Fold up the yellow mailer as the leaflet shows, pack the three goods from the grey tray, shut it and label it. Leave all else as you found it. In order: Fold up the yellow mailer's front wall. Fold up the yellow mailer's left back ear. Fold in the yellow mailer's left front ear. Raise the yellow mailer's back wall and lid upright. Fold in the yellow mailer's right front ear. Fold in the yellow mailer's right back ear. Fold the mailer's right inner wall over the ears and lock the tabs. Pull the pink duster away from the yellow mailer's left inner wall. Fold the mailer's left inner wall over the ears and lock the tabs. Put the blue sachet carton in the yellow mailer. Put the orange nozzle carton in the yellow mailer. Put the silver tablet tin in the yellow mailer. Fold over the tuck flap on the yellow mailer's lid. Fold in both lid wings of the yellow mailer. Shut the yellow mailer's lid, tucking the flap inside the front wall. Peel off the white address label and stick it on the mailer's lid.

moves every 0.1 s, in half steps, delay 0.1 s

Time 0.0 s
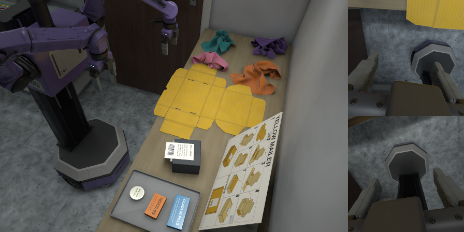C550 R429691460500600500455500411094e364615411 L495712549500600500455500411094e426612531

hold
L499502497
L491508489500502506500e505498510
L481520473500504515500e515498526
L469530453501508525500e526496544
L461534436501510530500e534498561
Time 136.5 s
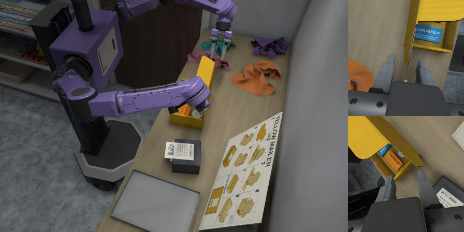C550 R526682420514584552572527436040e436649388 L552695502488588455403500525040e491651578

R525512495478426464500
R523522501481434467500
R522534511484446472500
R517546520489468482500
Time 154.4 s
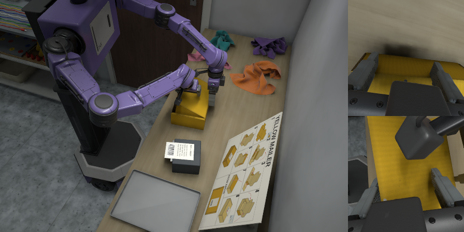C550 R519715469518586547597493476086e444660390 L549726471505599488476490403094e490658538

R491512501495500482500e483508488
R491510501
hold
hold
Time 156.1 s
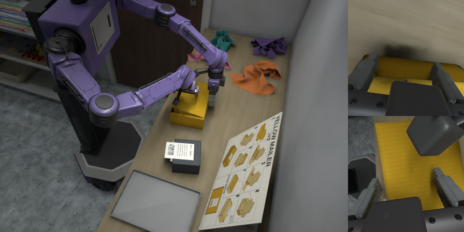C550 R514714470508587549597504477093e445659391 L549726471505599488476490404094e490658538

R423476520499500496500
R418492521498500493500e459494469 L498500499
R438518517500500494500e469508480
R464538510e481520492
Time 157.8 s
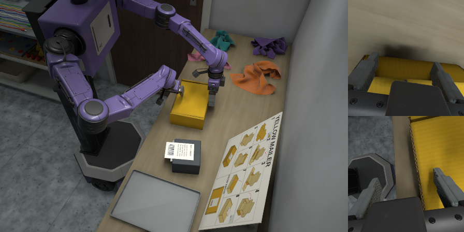C550 R499718474512586549597500477093e437659385 L549726471505599488476490404094e490658538

R448392446
R431394426
R420398413
R412402406
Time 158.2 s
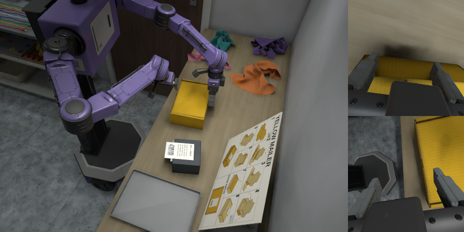C550 R491700465512586549597500477093e426651378 L549726471505599488476490404094e490658538

R410404405
R421416417
R437432432
R460458458
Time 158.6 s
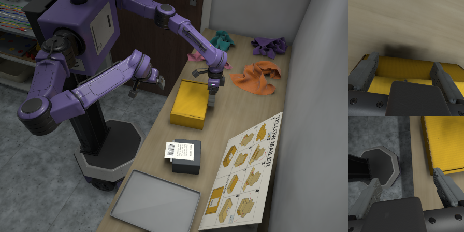C550 R476683449513586549597499476093e402644372 L549726471505599488476490404094e490658538

hold
hold
hold
hold
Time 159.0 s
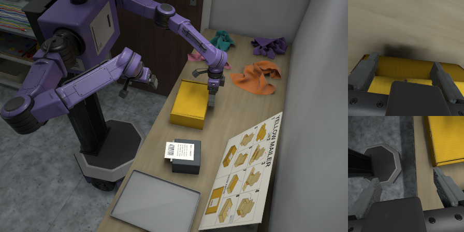C550 R471678444512586549597500477093e395643372 L549726471505599488476490404094e490658538

R499502502502502501500
R503504505506508502500
R508510509511518505500
R513514512518530510500
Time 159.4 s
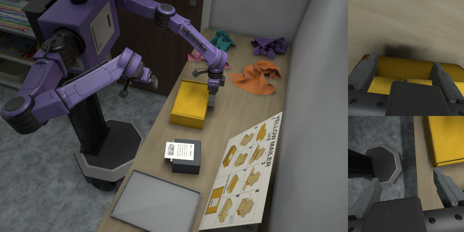C550 R471678444512586550597501475093e395643372 L549726471505599488476490404094e490658538

R519520514526540512500
R525524514533552516500
R532528512540560519500
R540530506546570520500
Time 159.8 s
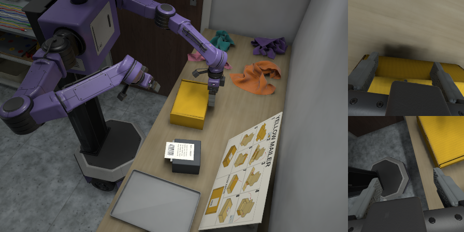C550 R475682447519578559586515452093e391644372 L549726471505599488476490404094e490658538

R545534497550578522500
R549536484552584522500
R549538469556588522500
R546540453557592520500
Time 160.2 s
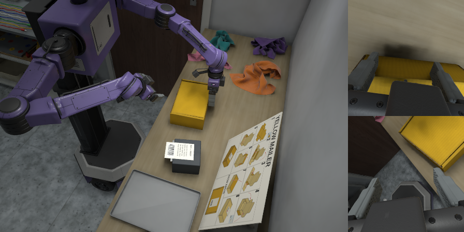C550 R483688446540563567553543427093e385645373 L549726471505599488476490404094e490658538

R540542437559594518500
R532542422558594516500
R522544408559592512500
R508542400556590509500
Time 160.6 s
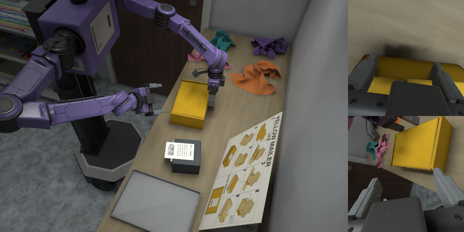C550 R490695437565549558511570429093e379645375 L549726471505599488476490404094e490658538

R493540393553586506500
R481536392547580502500e464478514
R472532395543574497500e469482513
R463528403539566495500e473480513
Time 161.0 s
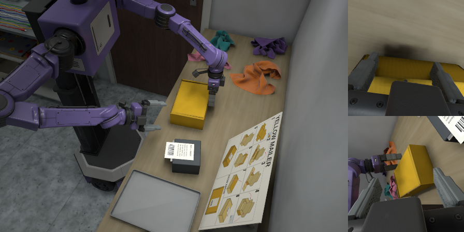C550 R489702417589536528475590464093e370641377 L549726471505599488476490404094e490658538

R458524414533558494500
R458518424527550494500
R464512441521540494500
R470508453516530495500e492490506
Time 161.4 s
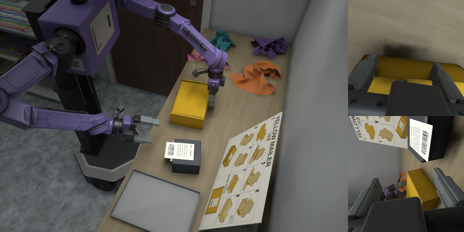C550 R483706403595530504470595491093e367640379 L549726471505599488476490404094e490658538

R480506471509520497500
R488504484505512497500
hold
hold
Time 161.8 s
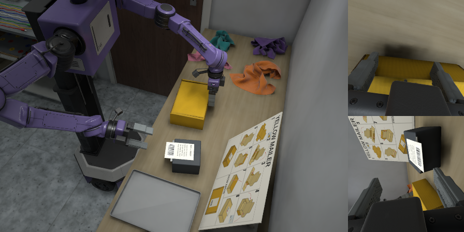C550 R479707396596527492473596502093e365638380 L549726471505599488476490404094e490658538

hold
R511514499500500494460
R524530497498500487460
R539552495496500478460
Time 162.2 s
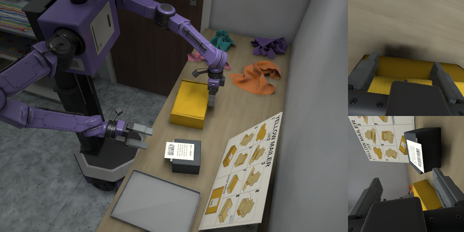C550 R480708396596526492475597503061e369640378 L549726471505599488476490404094e490658538

R547562496496500474481
R553560498498498472500
R553550498498498474500
R547534498498500480500
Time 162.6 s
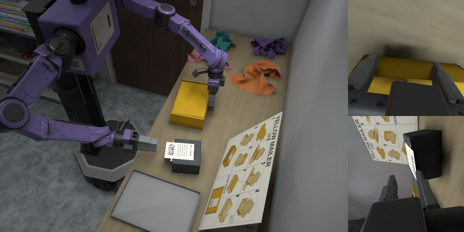C550 R487717396599512492488599501034e383648374 L549726471505599488476490404094e490658538

R542518498498502487500
R534508498499502491500
R528502496
R518502497
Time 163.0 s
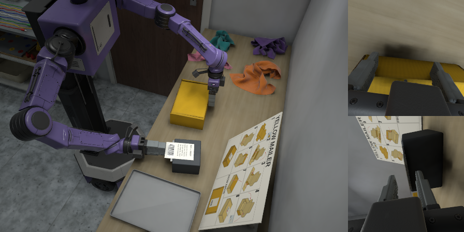C550 R495722395600501492499600500034e396655373 L549726471505599488476490404094e490658538

R509500499501500498500
hold
hold
hold
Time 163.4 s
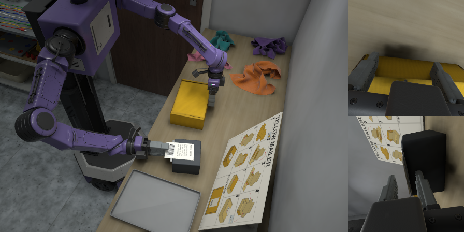C550 R497722395600500492500600500034e398656373 L549726471505599488476490404094e490658538

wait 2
R500500500500500500466 L504492499499500502460
L509480499499500502460
L510458503500500500460
L500442508502500501460
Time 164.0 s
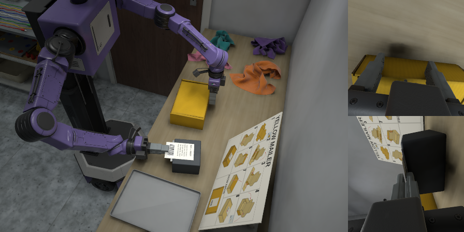C550 R497722395600500492500600500000e398656373 L549725471504599488476489404058e490658537

L475436520508500502460
R500498500 L447444528515500507480e523472553
R500492500 L434460532519500506500e519482554
R500486500 L437472529519500506500
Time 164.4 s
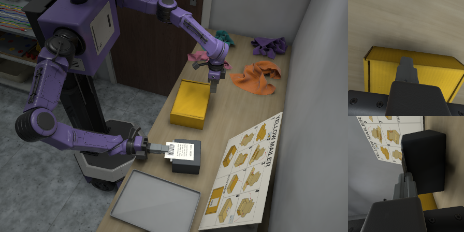C550 R497722395600500492500600500000e398656373 L546715473503600492476493403000e493652543

R498472499 L459484519
R497462501
R501450504499502502500
R508442515500508500500
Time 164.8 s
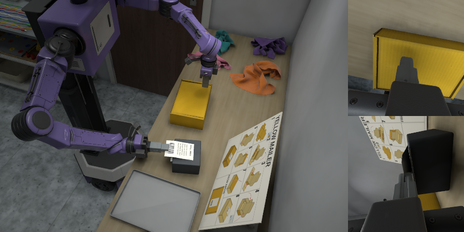C550 R497718395600500492500600500000e395654373 L538711477501600500476500403000e494650549

R523448547502524501500
R537458585502542501500
R548474615501554504500e647566518
R548486628502558507500e679584543
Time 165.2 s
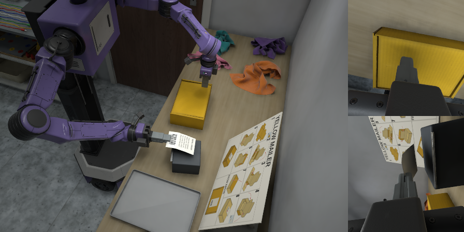C550 R500709401598500480500600501000e397654373 L538711477500600500476500403000e494650548

R545496639501550509500e681592571
R537496650504536508500e665586591
R530496654502514507500
R524498652502494507500
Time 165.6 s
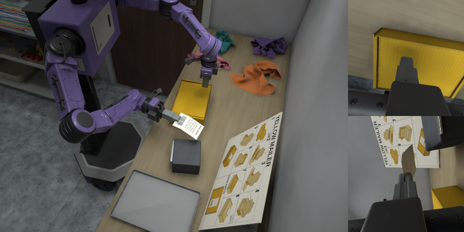C550 R509707428587504450496600502000e433672387 L538712477500600500476500403000e494650548

R519498648503474505500
R515500647503462505500e547520550
R512500631503458503500e532514537
R508502609501462503500
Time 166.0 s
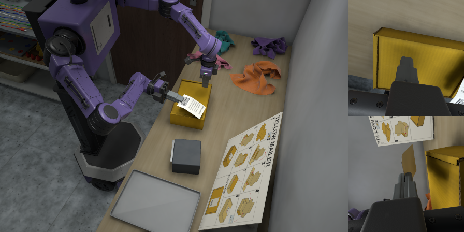C550 R512706455593508463492600502000e444676398 L538712477500600500476500403000e494650548

R505502566
R501500532500488500500
R500500506
hold
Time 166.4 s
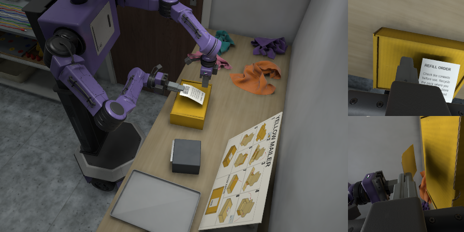C550 R513707466597509476491600502000e446677400 L538712477500600500476500403000e494650548

hold
hold
hold
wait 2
R501512498 L494502486
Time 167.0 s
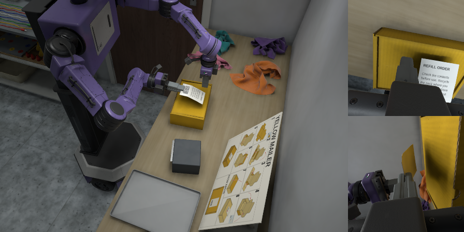C550 R513707466597509476491600502000e446677400 L538712477500600500476500403000e494650548

R501526498500498500500 L490502472
R499540497 L481502452
R497546497 L478504441
R494544500 L476508436
